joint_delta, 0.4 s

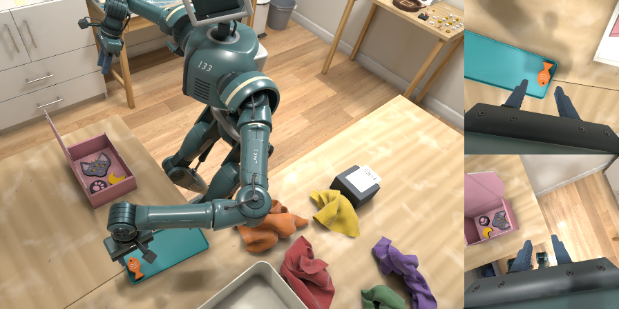R joints 87 67 -60 139 -92 102 -110, 358 -240 255, 38 -1 -92, -2 -100 0, 39. L joints 72 60 -73 86 -98 90 -60, 496 378 87, 0 -1 -100, 100 8 0, 54. Torso joints 348. Base. Camera 530 787 985, -39 -51 -76, -86 51 10

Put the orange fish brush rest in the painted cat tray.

R500499500499500501500500 L489495496491494488497500 B500500500
